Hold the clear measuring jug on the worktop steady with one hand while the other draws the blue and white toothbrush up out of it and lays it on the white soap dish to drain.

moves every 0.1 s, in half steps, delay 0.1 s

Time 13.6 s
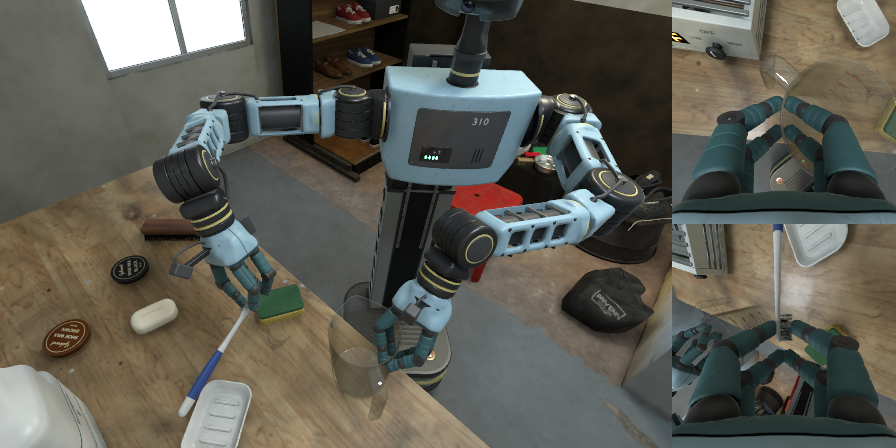C542 R469623340533591473423542547009t519488630i519513630m481505629r481495629e443588430 L526634322462585462422493562000t518507631i519493631m481493631r481508631e616594375

R483586480490484546500
R485584482492484545500
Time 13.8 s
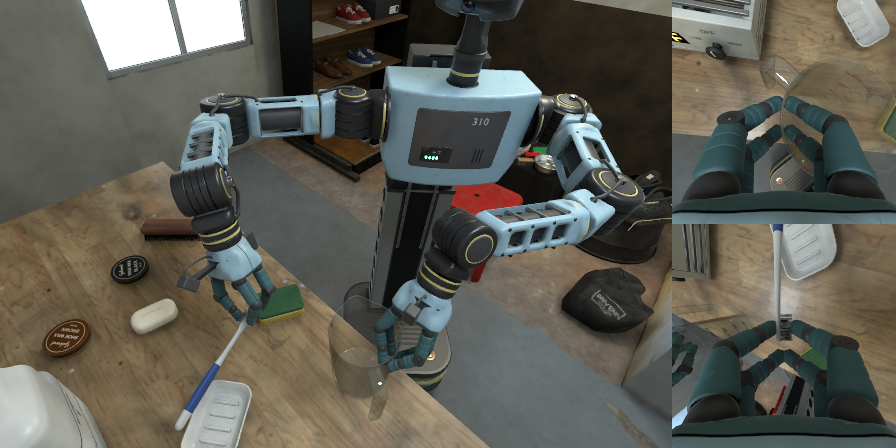C542 R468629339525593472417535544009t519488630i519513630m481505629r481495629e443589430 L526634322462585462422493562000t518507631i519493631m481493631r481508631e616594375

R487580482494486543500
R490572483495488539500
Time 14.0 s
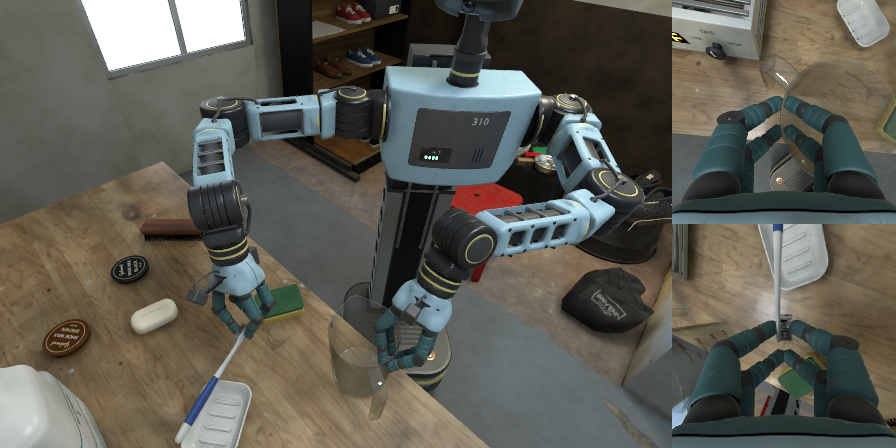C542 R466636337514595471411525539009t519488630i519513630m481505629r481495629e443590428 L526634322462585462422493562000t518507631i519493631m481493631r481508631e616594375

R490562485497490535500e507504477
R492550489498490529500e505502477
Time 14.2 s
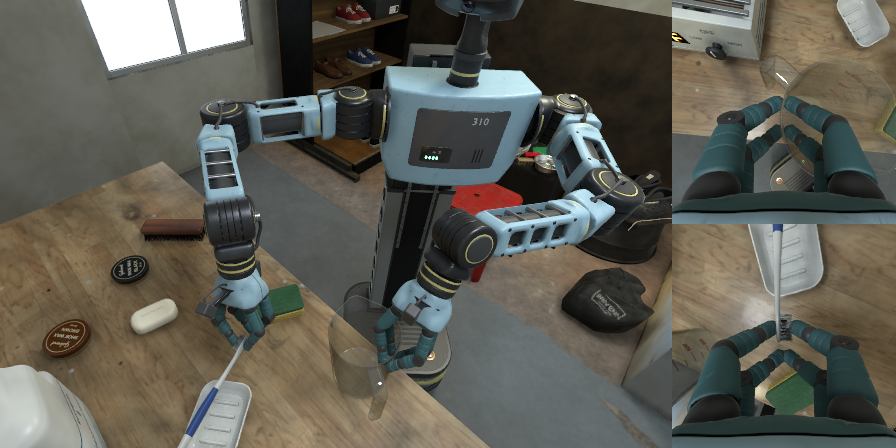C542 R464644335502595470407513534009t519488630i519513630m481505629r481495629e444591426 L526634322462585462422493562000t518507631i519493631m481493631r481508631e616594375

R495538493497492523500
R497524496498494516500
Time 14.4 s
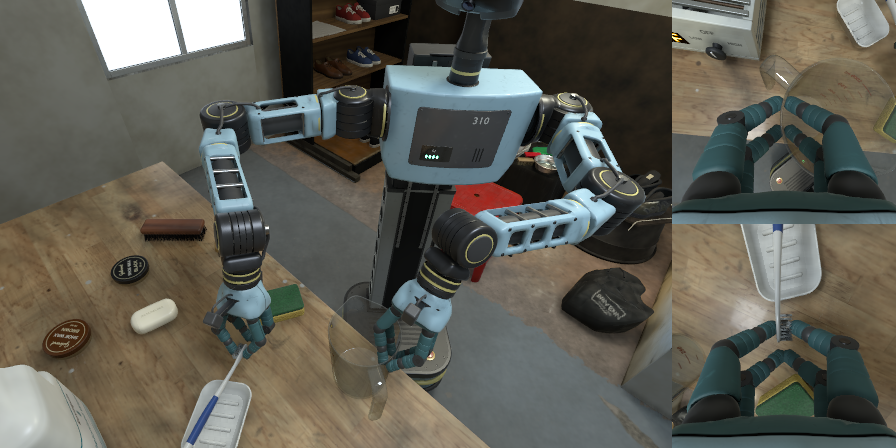C542 R463649334495595470405505531009t519488630i519513630m481505629r481495629e444591425 L526634322462585462422493562000t518507631i519493631m481493631r481508631e616594375

R500512500
hold
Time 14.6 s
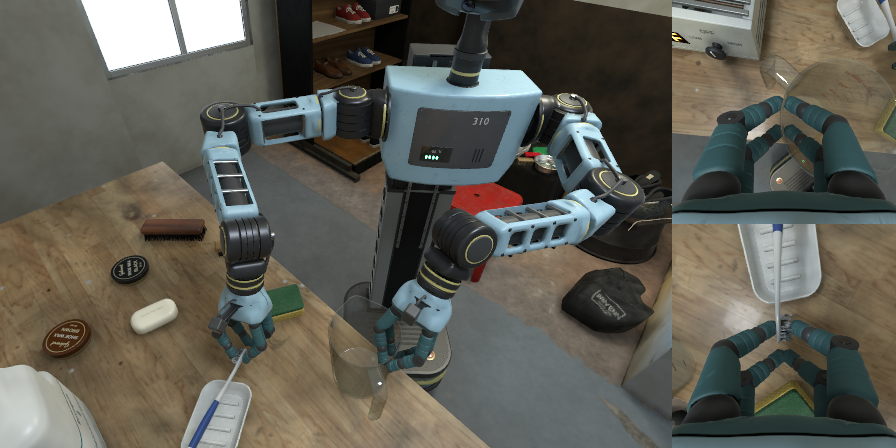C542 R463651333491595469405501530009t519488630i519513630m481505629r481495629e445591424 L526634322462585462422493562000t518507631i519493631m481493631r481508631e616594375

hold
R502498502
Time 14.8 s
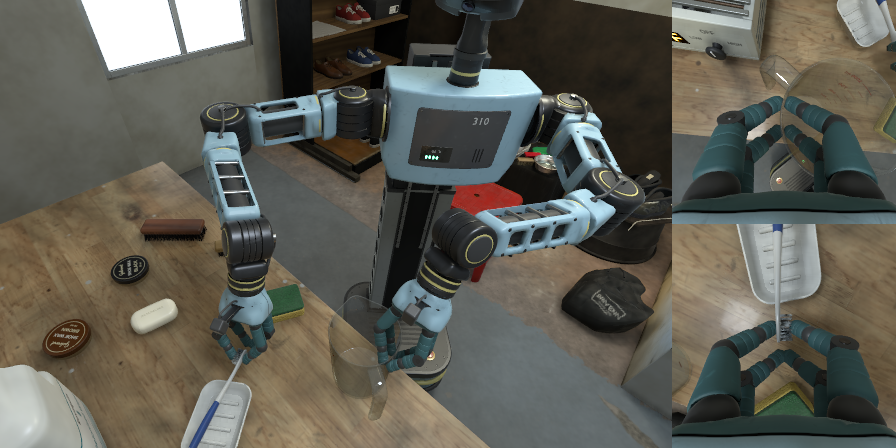C542 R463651333491595469404500530009t519488630i519513630m481505629r481495629e445591423 L526634322462585462422493562000t518507631i519493631m481493631r481508631e616594375

hold
R502500502
R500512502
R500524502502500500500
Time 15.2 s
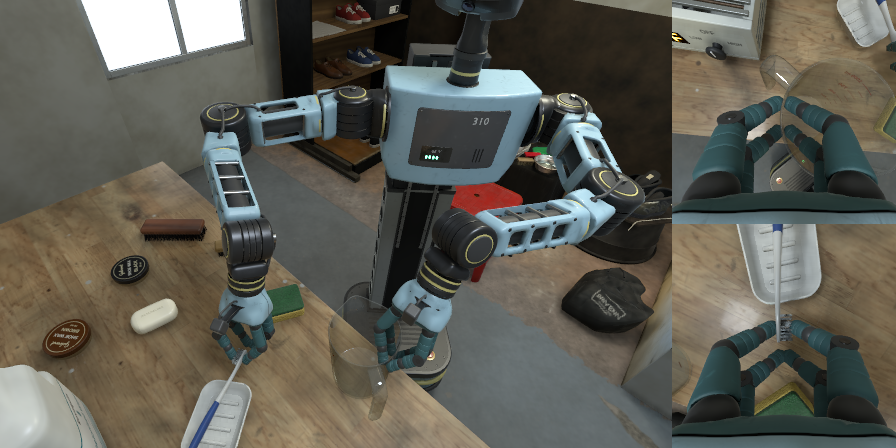C542 R463651333491595469404500530009t519488630i519513630m481505629r481495629e445591423 L526634322462585462422493562000t518507631i519493631m481493631r481508631e616594375

R498532502504500499500
R498534502
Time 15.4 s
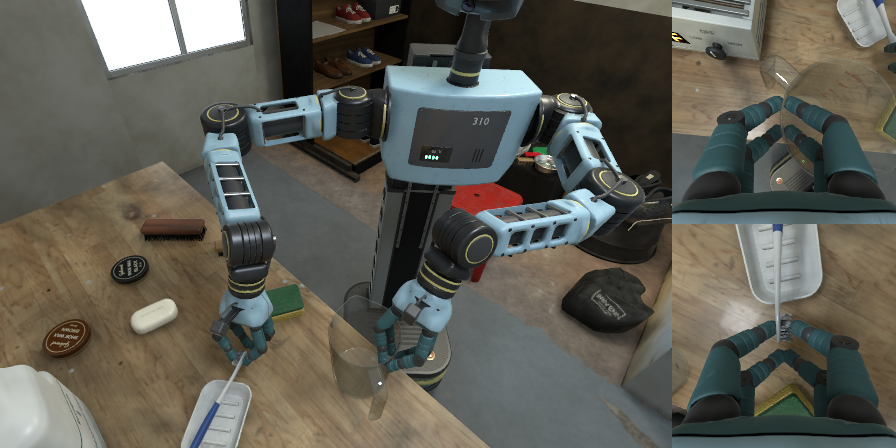C542 R462653333491595469404500530009t519488630i519513630m481505629r481495629e445592423 L526634322462585462422493562000t518507631i519493631m481493631r481508631e616594375

R500530502504500499500
R502522502
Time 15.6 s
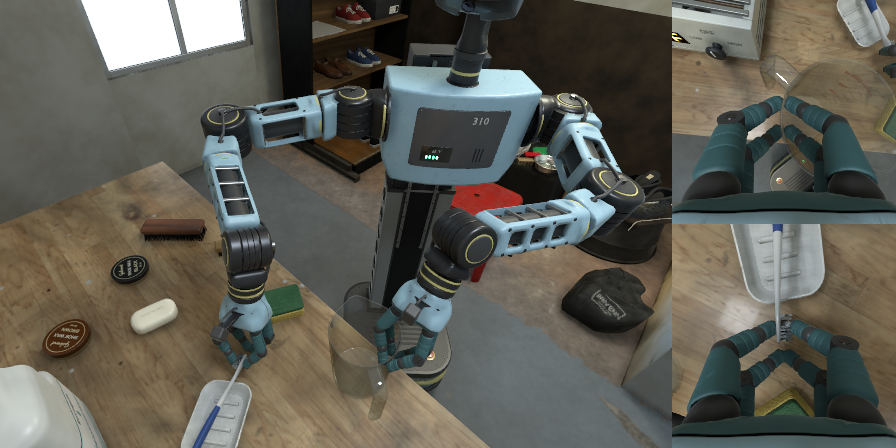C542 R462656333491595471404500530009t519488630i519513630m481505629r481495629e445592422 L526634322462585462422493562000t518507631i519493631m481493631r481508631e616594375

R502512502
hold
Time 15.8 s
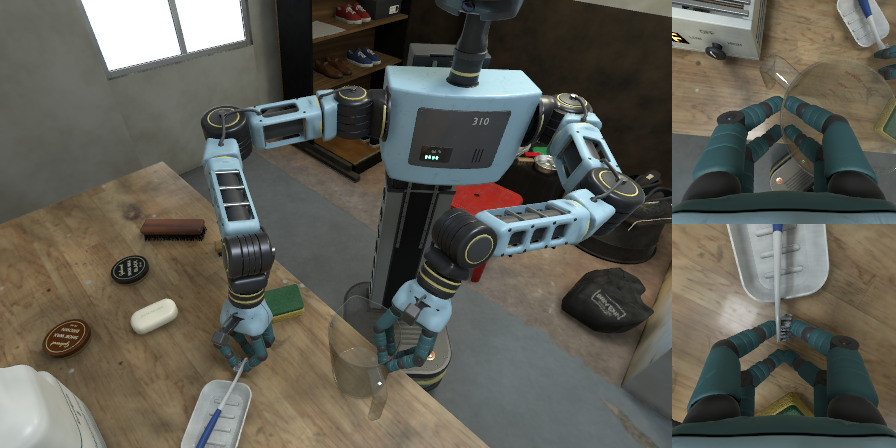C542 R462658333491596472404500530009t519488630i519513630m481505629r481495629e446593421 L526634322462585462422493562000t518507631i519493631m481493631r481508631e616594375

Rt500519491i500467478
hold
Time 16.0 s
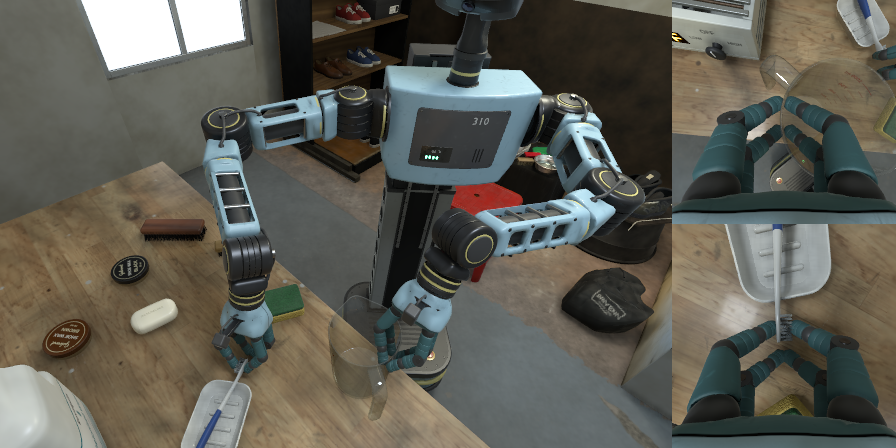C542 R462659333491596472405500530009t519488630i519513630m481505629r481495629e446593421 L526634322462585462422493562000t518507631i519493631m481493631r481508631e616594375

hold
Rt500510496i500482491m500485491r500515491
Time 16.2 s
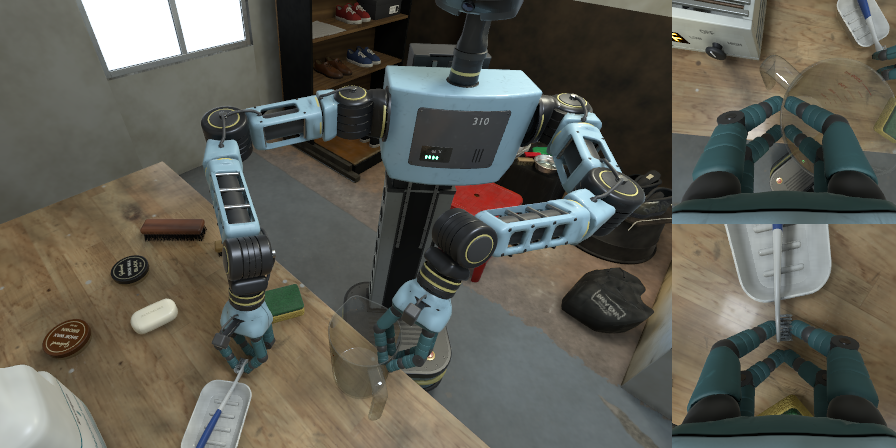C542 R462659333491596472405500530009t519487630i519513630m481505629r481495629e446593421 L526634322462585462422493562000t518507631i519493631m481493631r481508631e616594375

Rt500501500i500501500m500500501r500500501
Rt500498500i500502500m500502500r500498500
Rt500496500i500504500m500504500r500496500
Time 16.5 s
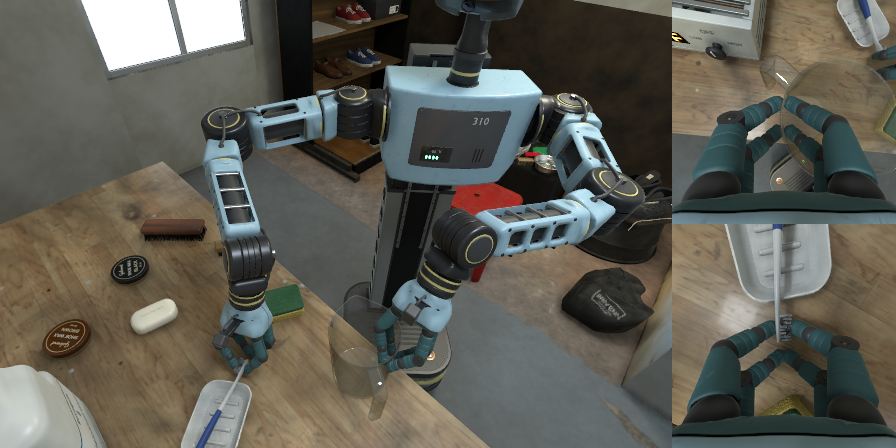C542 R462659333491596472404500530011t519487630i519514630m481506630r481494630e446593421 L526634322462585462422493562000t518507631i519493631m481493631r481508631e616594375

Rt500491500i500507500m500512500r500488500
Rt500491500i500508500m500513500r500487500
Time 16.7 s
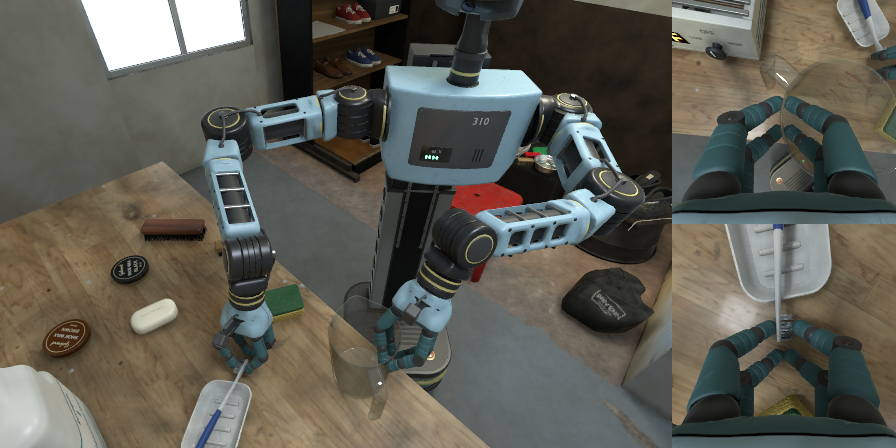C542 R462659333491596472405500530015t519485630i519516631m481508630r481492630e446593421 L526634322462585462422493562000t518507631i519493631m481493631r481508631e616594375

Rt500496501i500504501m500511501r500489501
hold
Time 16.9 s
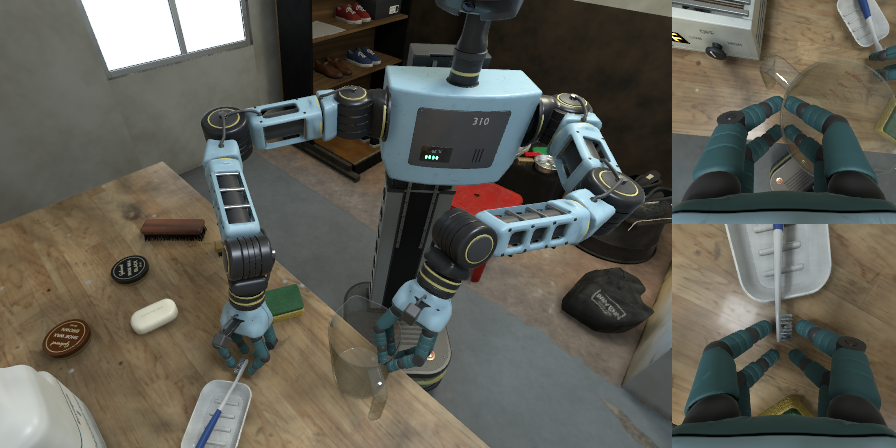C542 R462659333491596472405500530026t519479630i519521631m481515630r481485630e446593421 L526634322462585462422493562000t518507631i519493631m481493631r481508631e616594375

R503490504 Lt500496498i500506497m500506497r500493497
R503478506m500502500r500498500 Lt500501500i500501500m500499500r500499500
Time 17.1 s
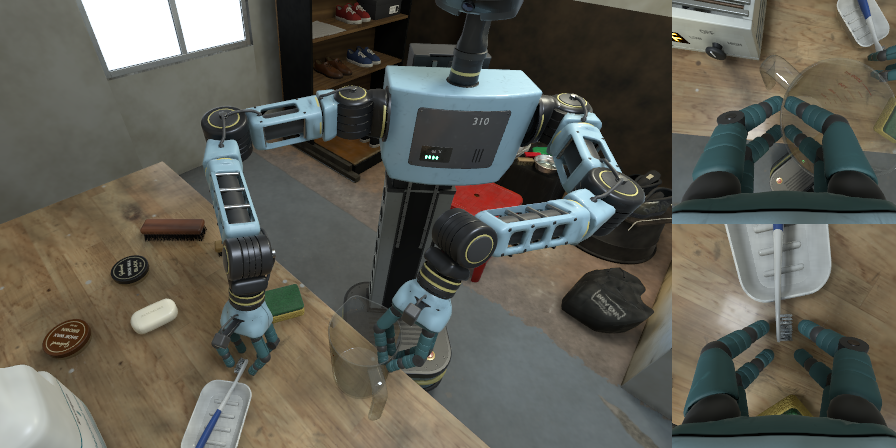C542 R462659333491596472405500530028t519478631i519522631m481520631r481480631e446593421 L526634322462585462422493562000t518507631i519493631m481493631r481508631e616594375

R504458512 Lt500502500i500498500m500498500r500502500
R506438515m500501500 Lt500504500i500496500m500496500r500504500
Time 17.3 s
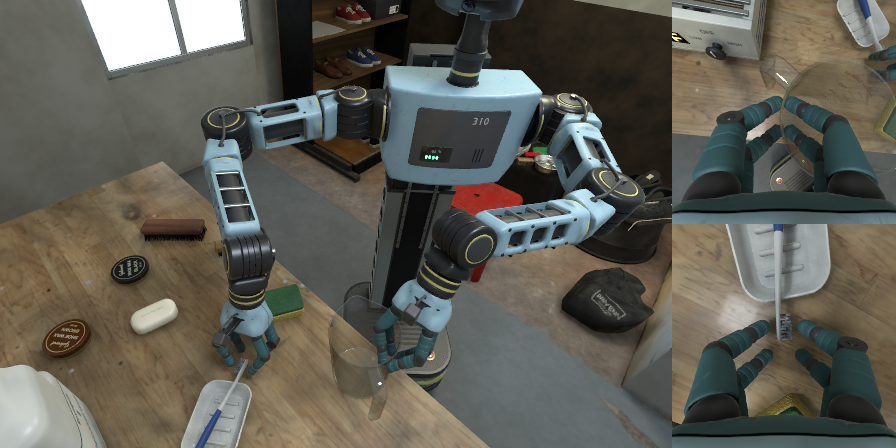C542 R462659333491596472404500530028t519478631i519522632m481521631r481479631e446593422 L526634322462585462422493562000t518507631i519492631m481492631r481508631e616594375

R506418517t500491500i500508500m500509500r500491500 L503492504t500510500i500490500m500490500r500511500
R509400521 L505478505t500512500i500488500m500488500r500512500
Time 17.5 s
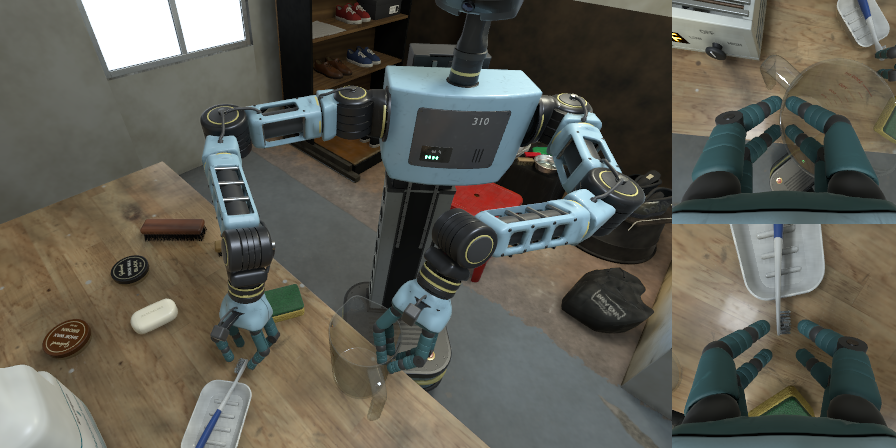C542 R462654334491596472405500530028t519478631i519522632m481522631r481478631e445592423 L526634322462585463422493562003t518510631i519490631m481490631r481510631e616594375

R507392521 L509462505t500508500i500491500m500491500r500509500
R509394521 L511444505t500504500
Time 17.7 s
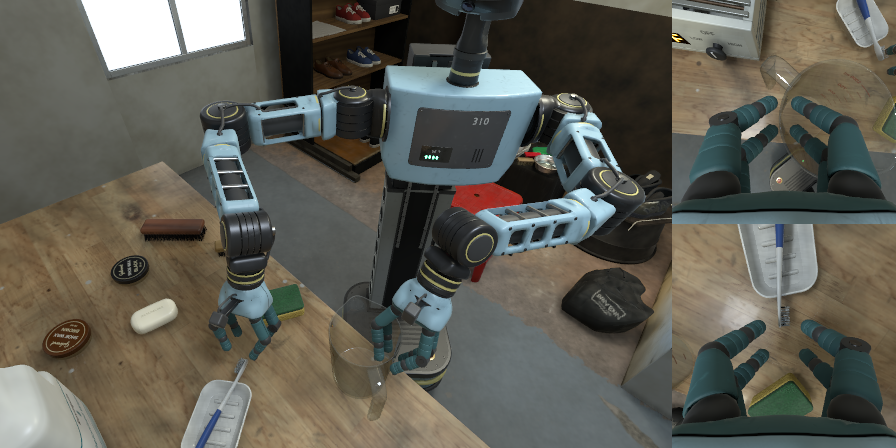C542 R463646336491595472405500530039t519472631i519527632m481527631r481473631e444591425 L526633322462585462422493562017t518517631i519484631m481483631r481517631e616594375

R506408517 L515426508
R506426513 L520410511
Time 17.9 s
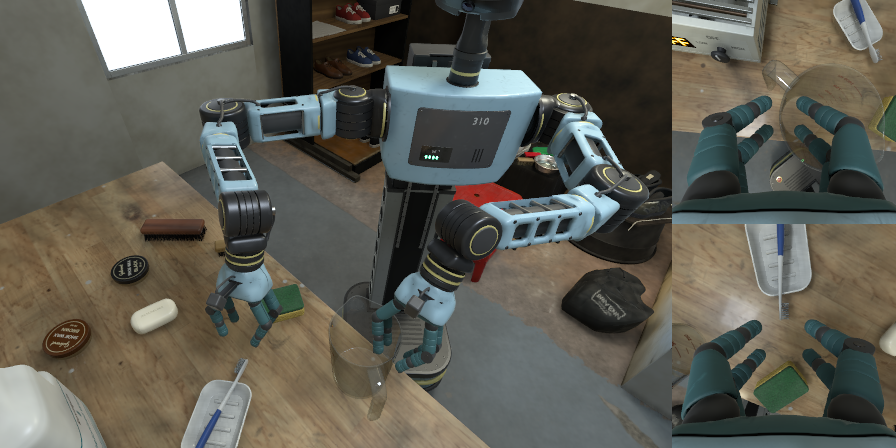C542 R463637337491595471405500530044t519469631i519530632m481530631r481470631e444589426 L527629323462585462422492562024t518521631i519479631m481479631r481521631e617592375

R503450510 L525406519
L528410525
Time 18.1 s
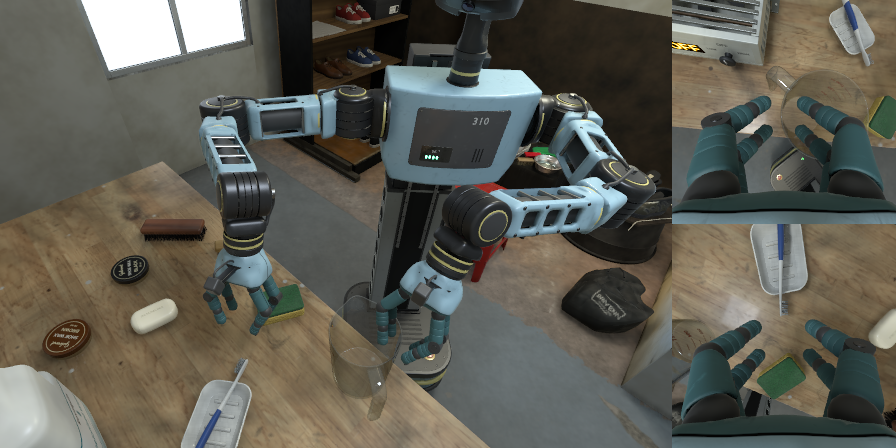C542 R464631338491595472405500530044t519469631i519530632m481530631r481470631e444588426 L528622323462585462422493562025t518521631i519479631m481479631r481521631e618588375

R503488504 L528424527t500506500i500494500m500494500r500506500
L526442525
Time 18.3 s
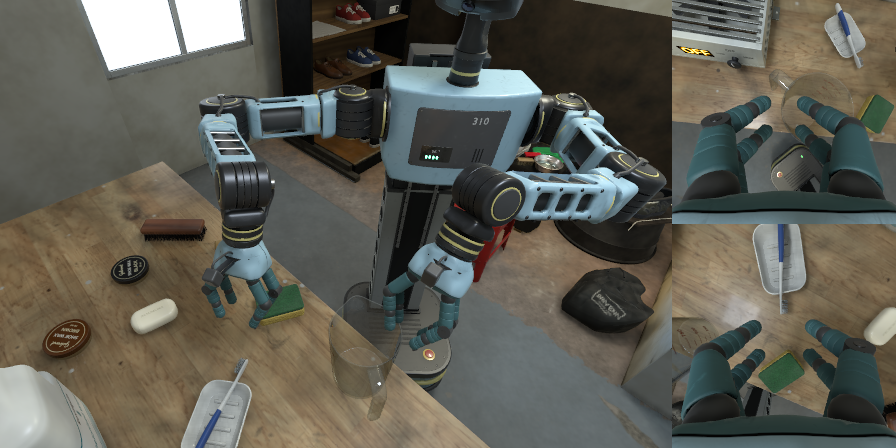C542 R464628339491596472404500530045t519469631i519530632m481530631r481470631e444588426 L530614325462584462422493562026t518521631i519479631m481479631r481521631e620585375

L519462520
L512478513
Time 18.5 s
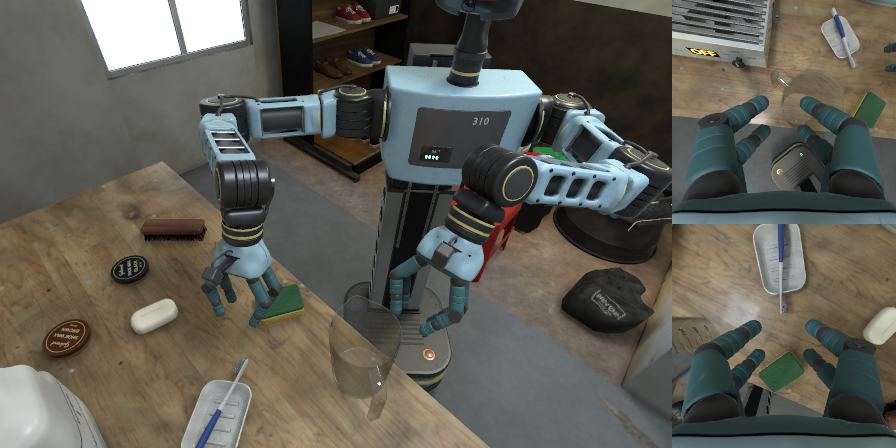C542 R464627339491596472404500530045t519469631i519530632m481530631r481470631e444588426 L532609327462584462422493562034t518525631i519475631m481475631r481525631e622583375

hold
hold
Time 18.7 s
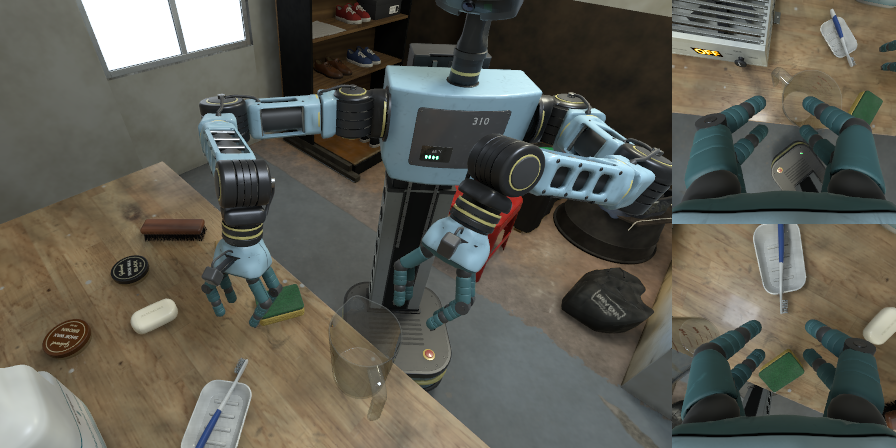C542 R464627339491596472404500530045t519469631i519530632m481530631r481470631e444588426 L533607328462584462422493562037t518527631i519473631m481473631r481527631e623582375

hold
hold
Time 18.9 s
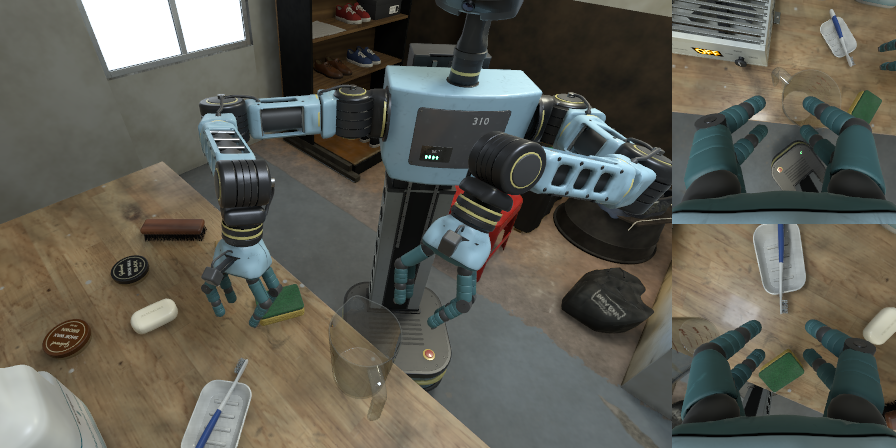C542 R464627339491596472404500530045t519469631i519530632m481530631r481470631e444588426 L533606328462585462422493562037t518527631i519473631m481473631r481527631e623581375

hold
hold
